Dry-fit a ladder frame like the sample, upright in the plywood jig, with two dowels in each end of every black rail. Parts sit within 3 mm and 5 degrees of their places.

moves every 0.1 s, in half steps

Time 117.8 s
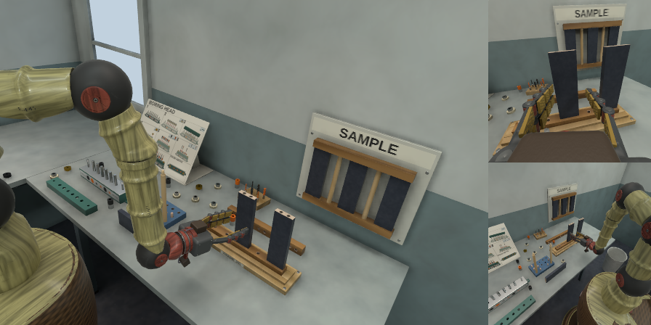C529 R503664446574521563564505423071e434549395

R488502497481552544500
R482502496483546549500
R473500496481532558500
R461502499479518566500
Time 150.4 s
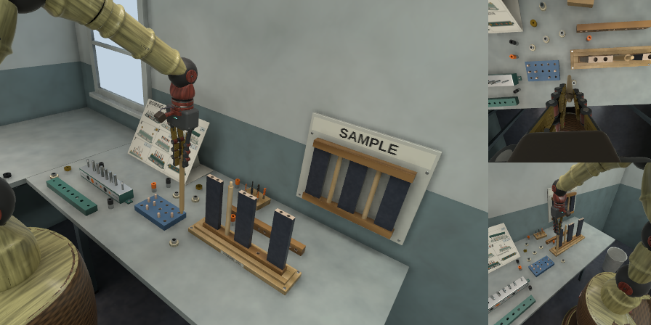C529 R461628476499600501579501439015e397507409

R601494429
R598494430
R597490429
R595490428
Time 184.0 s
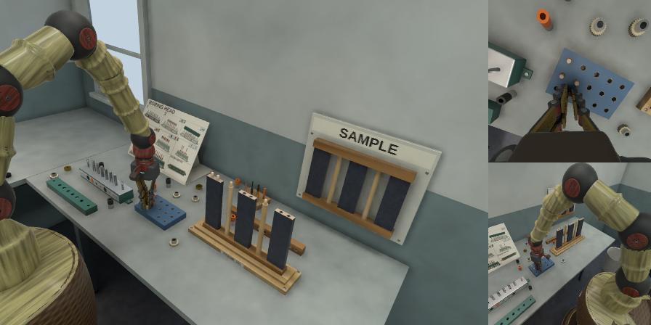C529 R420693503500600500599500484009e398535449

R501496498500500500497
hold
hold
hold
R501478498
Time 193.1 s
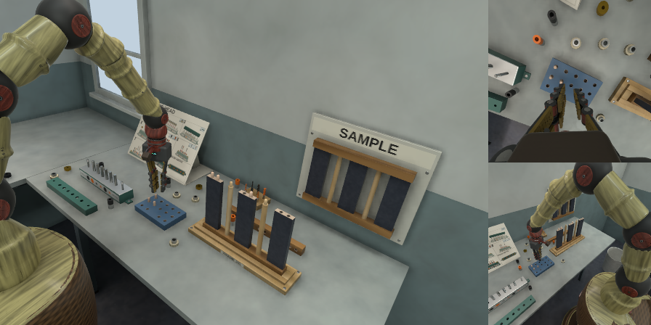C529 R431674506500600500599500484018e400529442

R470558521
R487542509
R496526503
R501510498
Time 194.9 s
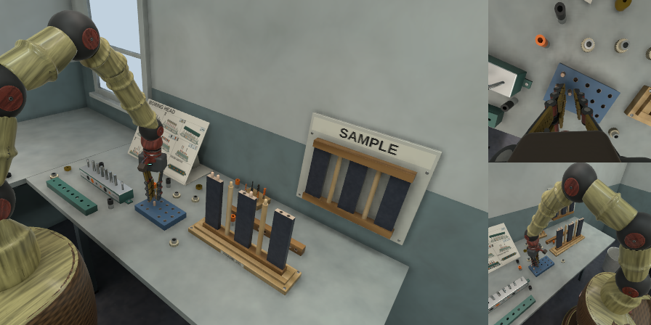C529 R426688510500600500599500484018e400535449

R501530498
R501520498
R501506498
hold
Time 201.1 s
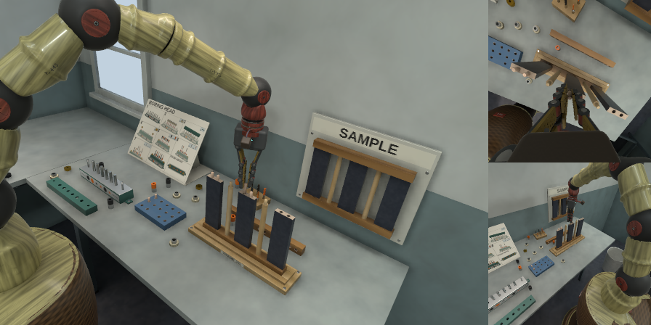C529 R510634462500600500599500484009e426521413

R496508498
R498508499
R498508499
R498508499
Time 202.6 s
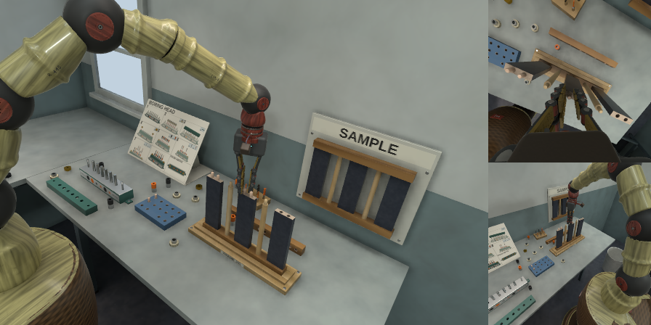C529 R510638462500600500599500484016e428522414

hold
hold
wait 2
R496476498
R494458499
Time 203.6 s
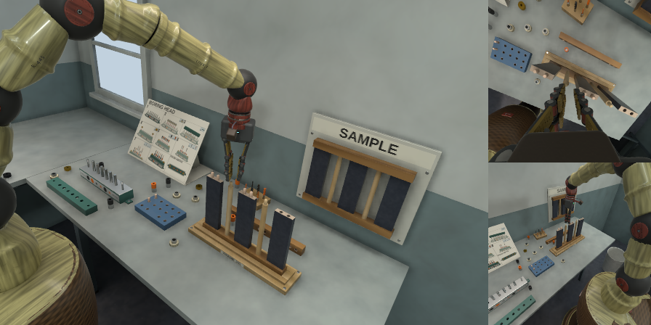C529 R498630466500600500599500484018e419517412

R388510539500500500500
R389518542
R393526546
R399534549
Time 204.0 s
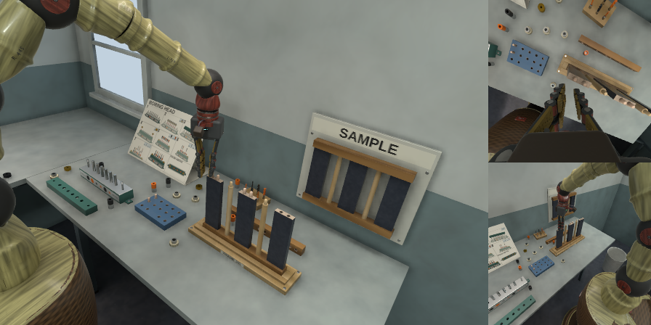C529 R475635476501600500599499484018e408513413

R403542553
R409550556
R414558558
R419560561
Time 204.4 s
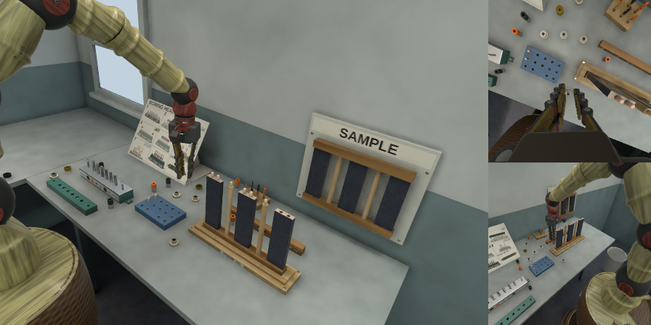C529 R457646488501600500599499484018e403515419

R420564559
R421564557
R421564557
R421562557
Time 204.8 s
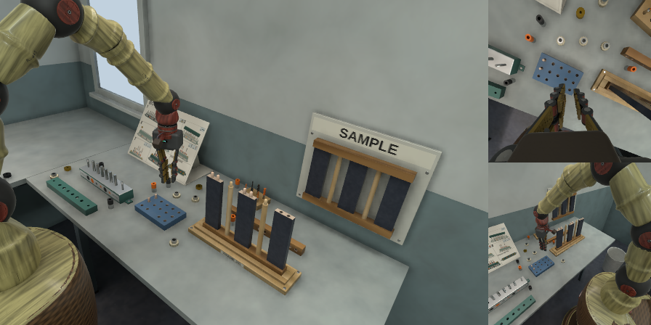C529 R441659500501600500599499484018e401520430

R419564557
R420566555
R426570551
R436570545
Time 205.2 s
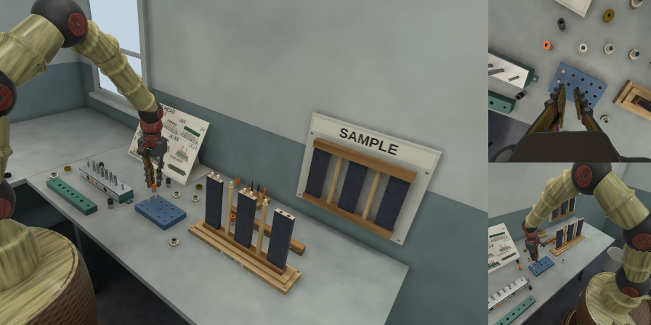C529 R425674511501600499599499484018e397527442

R451568532
R468560520
R487544509
R496526503
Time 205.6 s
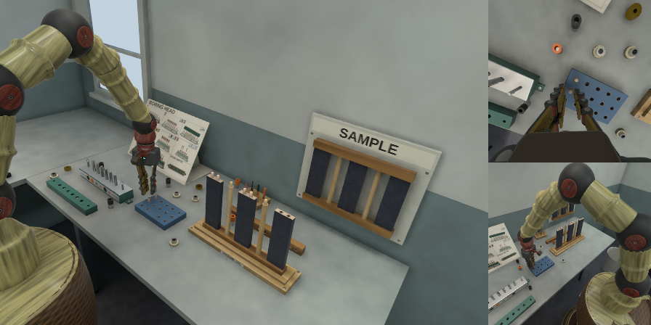C529 R419685516500600500599500484018e396535451

R501510498
hold
hold
R501498498
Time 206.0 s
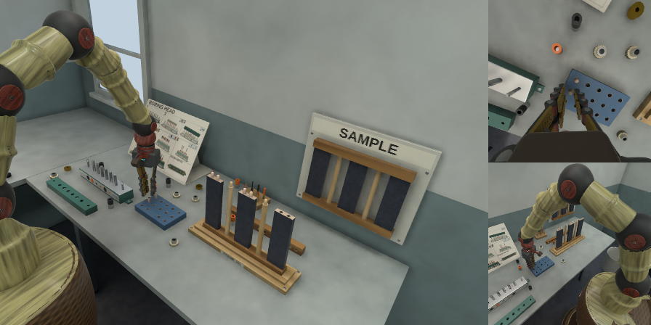C529 R418686516500600500599500484018e396536451

hold
hold
R504496497
R504498495
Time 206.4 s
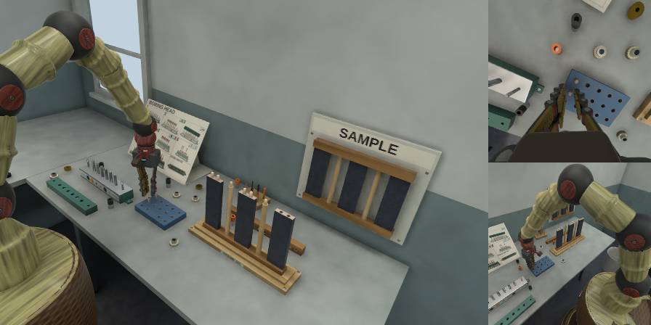C529 R419687516500600500599500484018e396536451

R504498495
hold
hold
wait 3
R499510497
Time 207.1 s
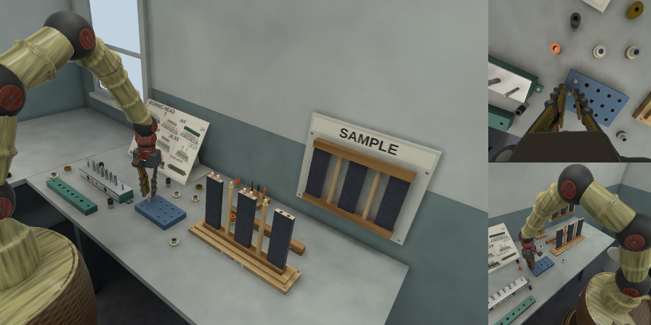C529 R419687516500600500599500484018e396536451

R499524497
R500530496
R503520499
R501508498
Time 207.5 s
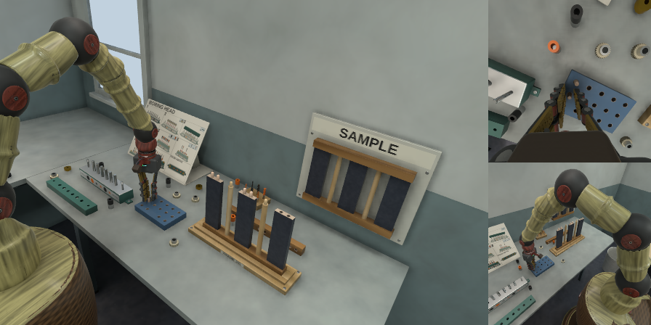C529 R419693515500600500599500484018e397539454

hold
hold
hold
R501496498500500500489
hold
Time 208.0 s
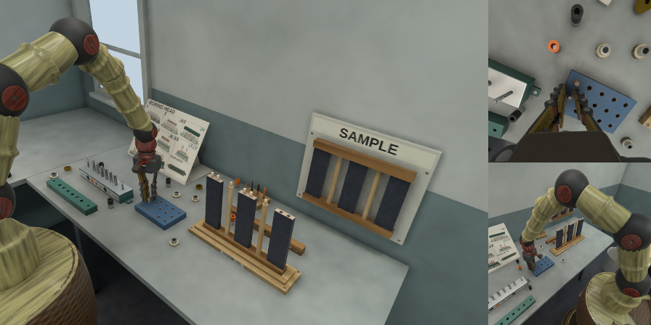C529 R419693515500600500599500484018e397540454

hold
hold
hold
hold
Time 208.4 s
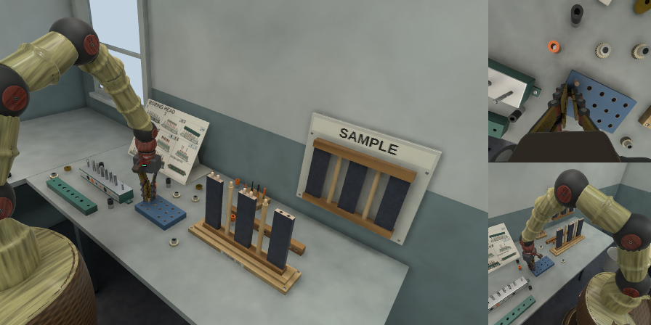C529 R419693515500600500599500484009e397540454

R502498496
R502498496502500501497
hold
hold
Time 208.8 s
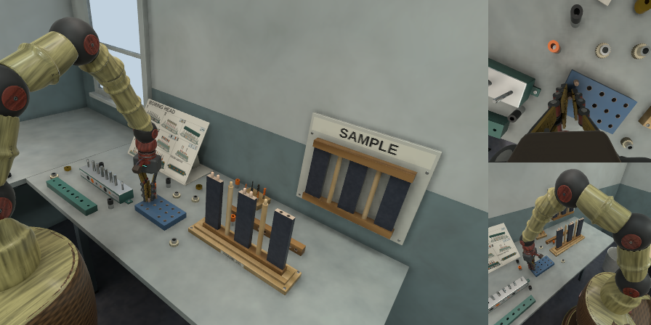C529 R419693515500600501599500484009e397539454

hold
hold
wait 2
R501478498
R502458496
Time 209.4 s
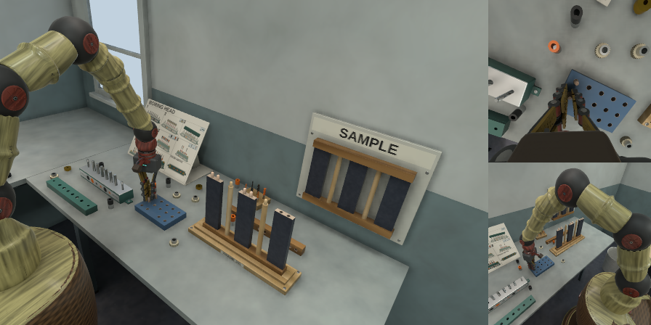C529 R419692515500600501599500484009e397539453

R512438488
R527432475
R550428462
R567432448
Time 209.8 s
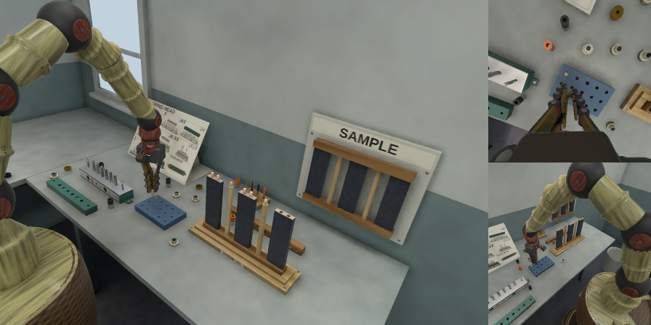C529 R426677510500600501599500484009e398531445

R581438437
R585444434498500499500
R586450433
R586454433
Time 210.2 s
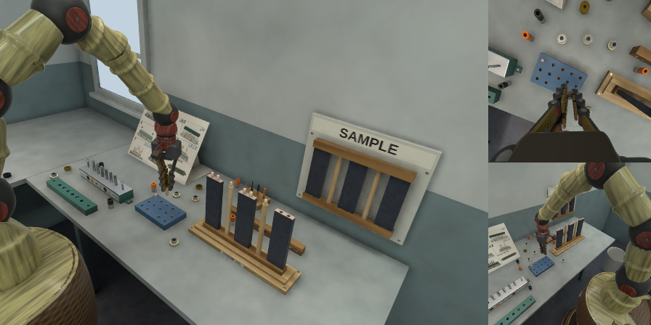C529 R443666497500600501599500484009e403524433

R589454432
R589454432
R588452434
R588452434
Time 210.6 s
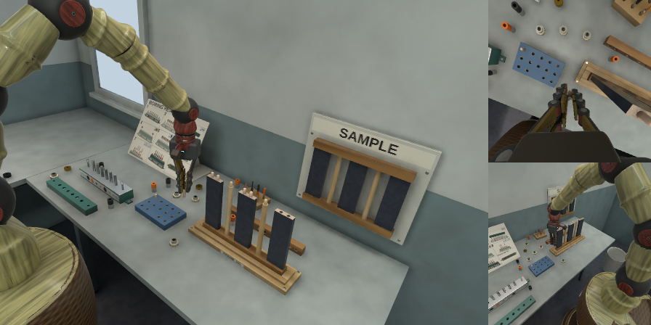C529 R462657484500600501599501484009e408519424

R587450435
R587450435
R587450435
R587448435
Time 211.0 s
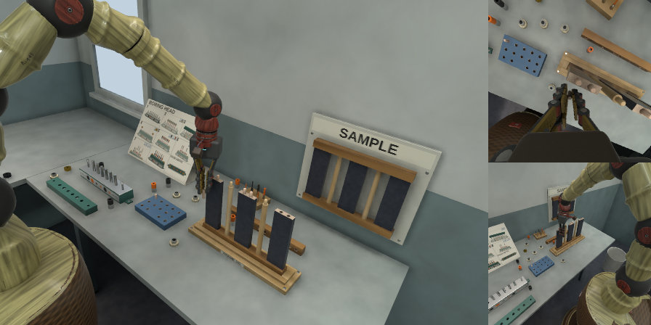C529 R480647471500600501599500484009e412517416

R586446437
R587446440
R587450440
R590454442
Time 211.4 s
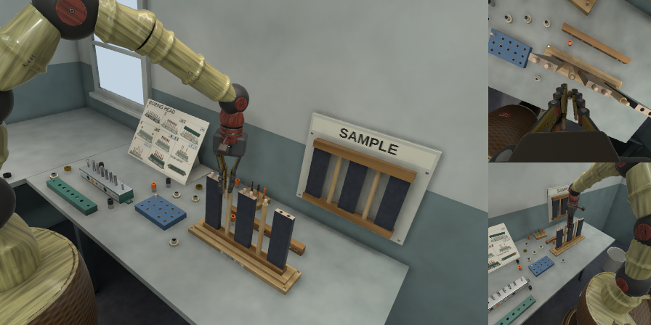C529 R498637458500600501599500484009e418517410

R594460443
R597464447
R599468448
R600472450
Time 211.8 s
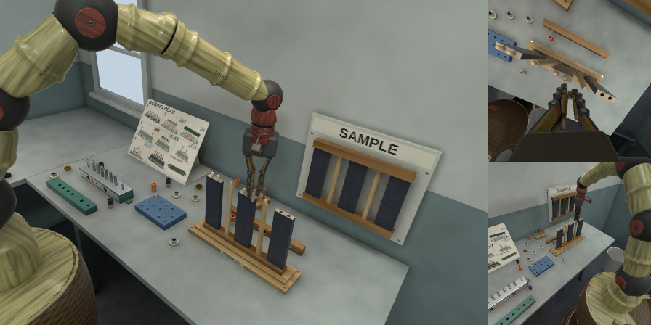C529 R519630447500600501599501484009e428520407

R600480453
R597486456
R585496461
R567504468
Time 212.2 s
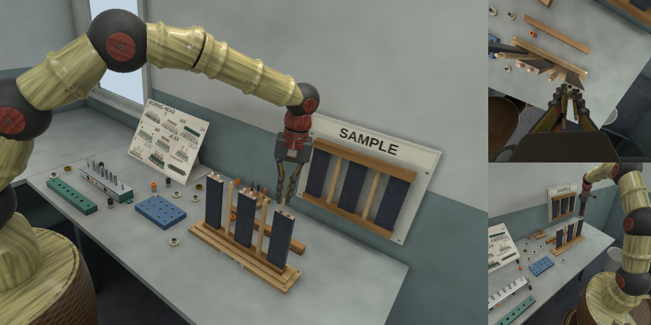C529 R539629439499600501599501484009e441528405

R538512481
R515516492
R501510498
R496502498
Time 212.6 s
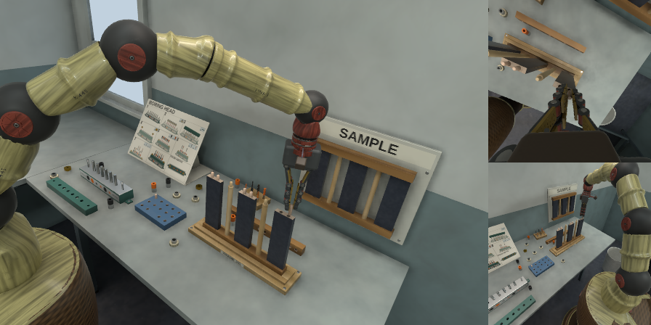C529 R543632437500600500599500484009e446532405

hold
hold
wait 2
R494496499
R493494501
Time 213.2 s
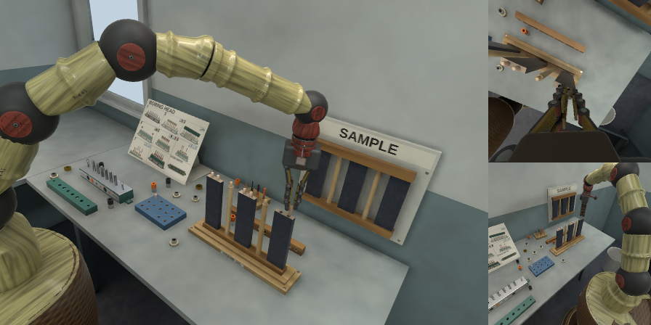C529 R542632437500600500599500484009e445532405

R493494501
hold
hold
hold
hold
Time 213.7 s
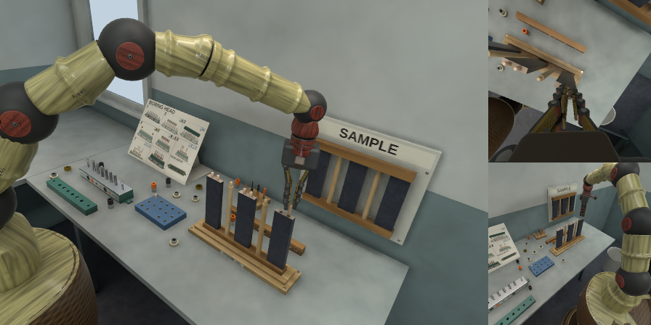C529 R542632437500600500599500484009e445532405

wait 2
R496498498
R498504499
R498508499
R498508499
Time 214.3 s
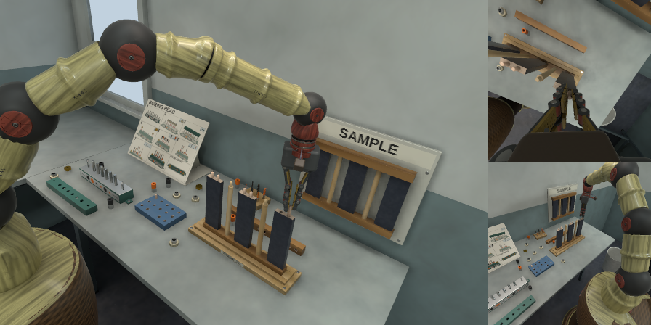C529 R542634437500600500599500484009e446532405

R498506499
R496506498
R496508498
R496508500
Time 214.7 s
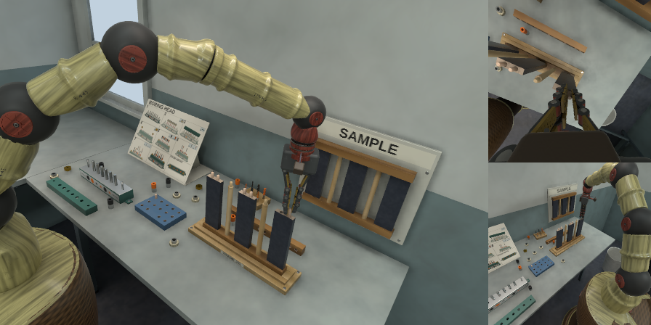C529 R542636437500600500599500484009e446533405

R497506501
R498506499
R498504499
hold
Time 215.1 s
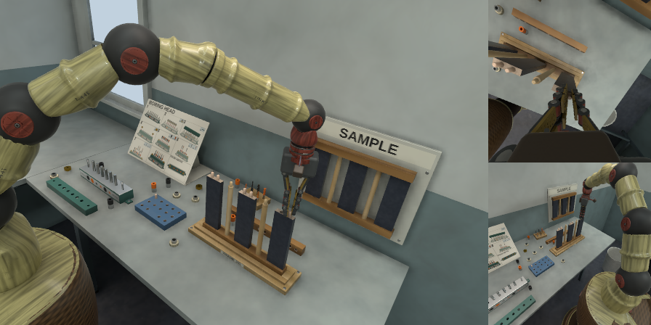C529 R542638437500600500599500484009e447534406

R496496498
R496496498
hold
R496496498500500500509
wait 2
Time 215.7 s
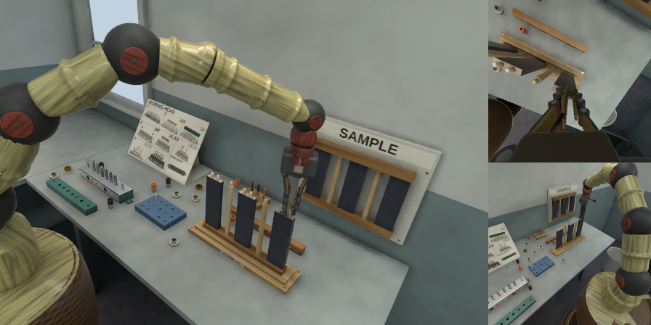C529 R542638437500600500599500484010e447534406

hold
hold
hold
hold
hold
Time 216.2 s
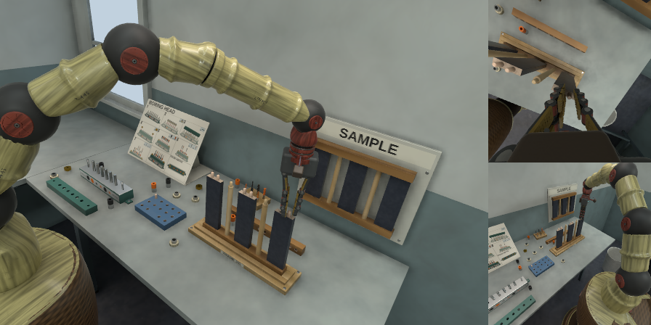C529 R542638437500600500599500484018e447534406

R498476499
R494458504
R481452520
R462464542
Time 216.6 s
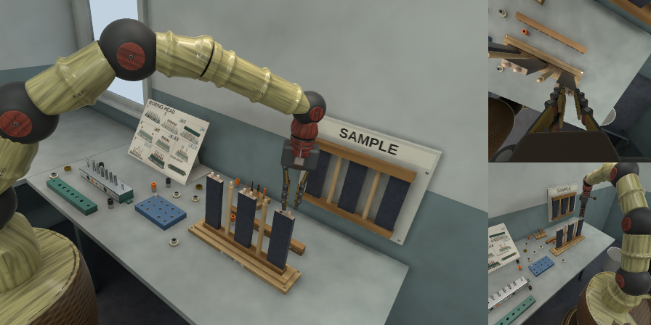C529 R541632439500600501599500484018e444531406

R445482567
R432496585
R424508592
R423510590
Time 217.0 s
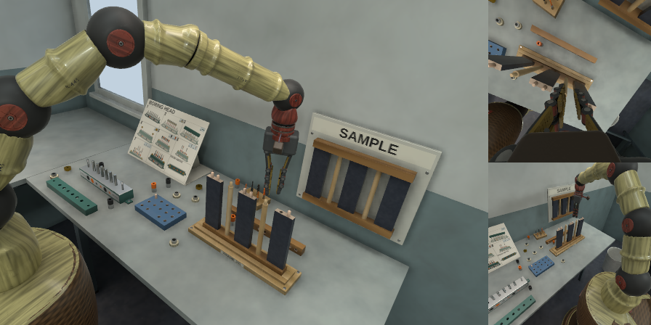C529 R529631455501600500599499484018e437528412

R422516587
R420522583
R417528580
R416532577
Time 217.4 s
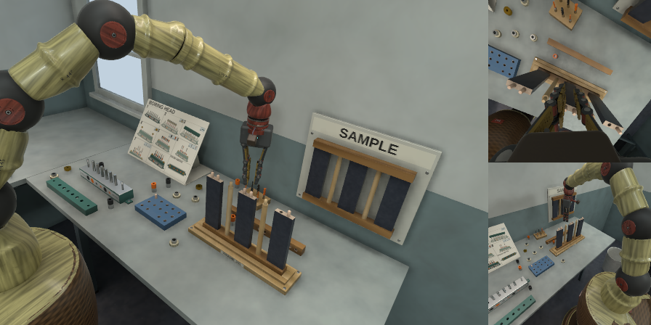C529 R513636473501600500599499484018e430526419

R416536573
R415540570
R413542565
R412546562
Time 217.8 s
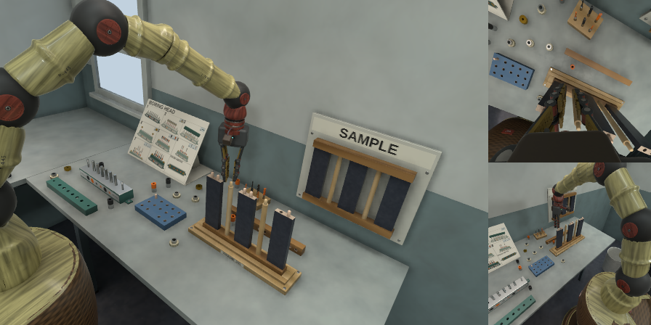C529 R495645488500600500599500484018e424526426

R409546560
R406546557
R405544554
R404546551
